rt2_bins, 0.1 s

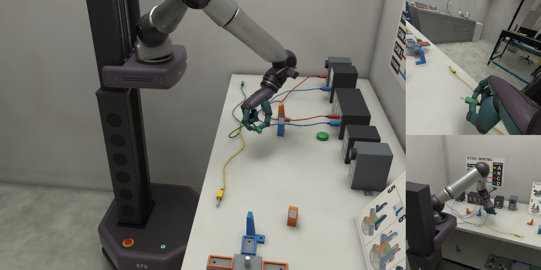R 449 -271 99, 12 -37 -92, -89 -45 7, 1, tips 18 34 106, 19 57 109, 6 44 64, -10 41 57, -22 41 52. Base. Camera 478 -1340 718, -16 85 -51, 99 17 -3

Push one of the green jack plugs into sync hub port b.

0 139 141 131 126 129 142 255 128 128 128 128 128 128 128 128 128 128 128 128 128 128 128 128 128 128
